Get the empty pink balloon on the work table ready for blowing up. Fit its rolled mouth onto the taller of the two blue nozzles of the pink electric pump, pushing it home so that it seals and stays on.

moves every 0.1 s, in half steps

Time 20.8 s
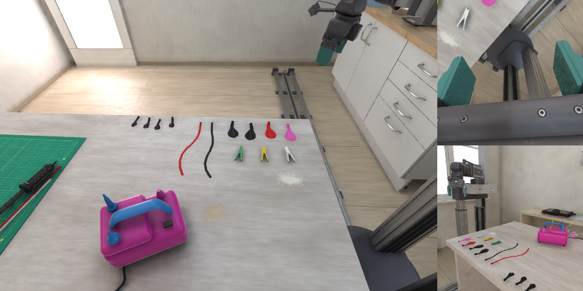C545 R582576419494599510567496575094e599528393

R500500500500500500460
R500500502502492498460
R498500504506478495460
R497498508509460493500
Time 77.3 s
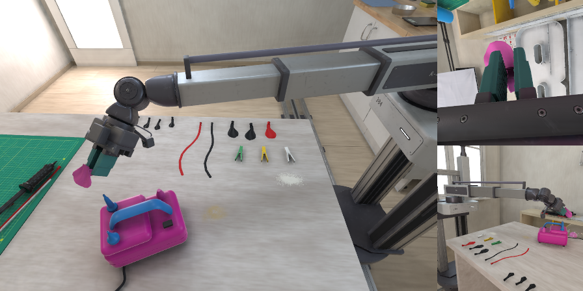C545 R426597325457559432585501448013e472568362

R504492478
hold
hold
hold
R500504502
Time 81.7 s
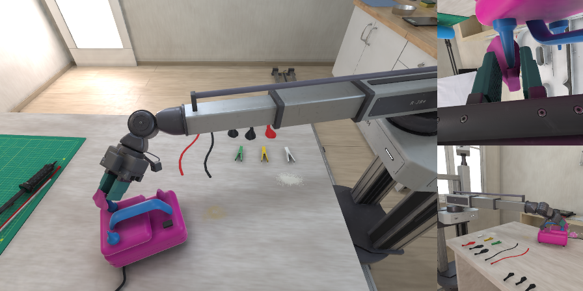C545 R427617323456556430584500446029e473589361

hold
hold
R502502504
R510504515502500498500
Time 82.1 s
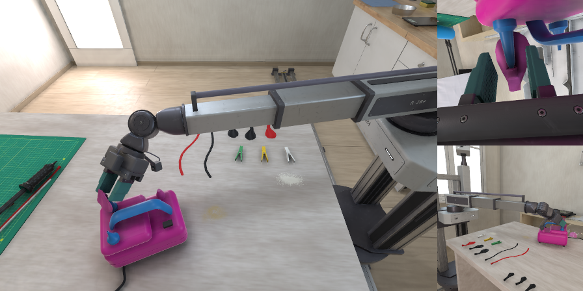C545 R427617323456557430584500446036e473589361

R519504532
R534502553
R541500566
R546500572
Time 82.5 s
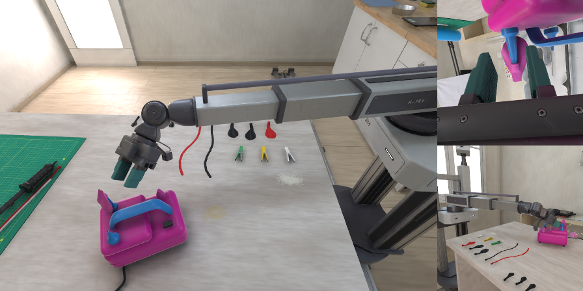C545 R434617335456557431584500446036e479589369

R541500566
R531500549
R519500532
hold
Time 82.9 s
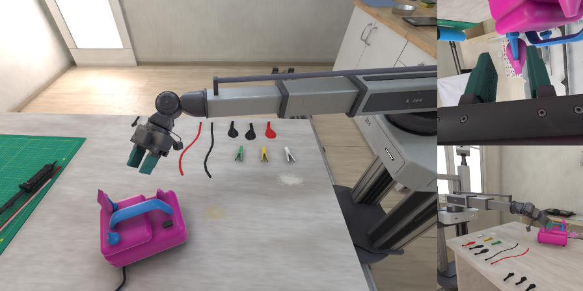C545 R440617344456557430584499446036e486589379

R502502504
hold
R500500500
hold
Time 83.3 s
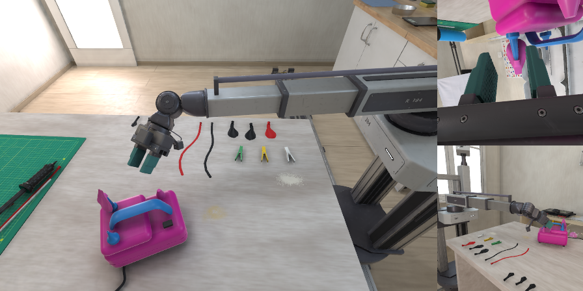C545 R440617344456557431584499446036e486589379

hold
hold
hold
hold
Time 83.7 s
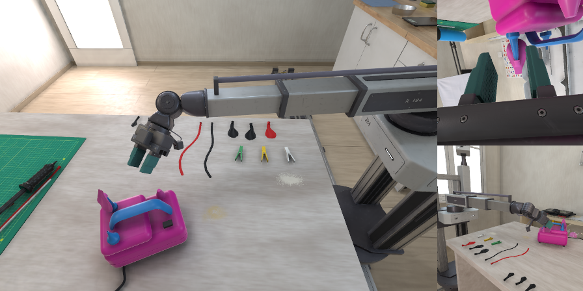C545 R440617344456557431584499446036e486589379

done
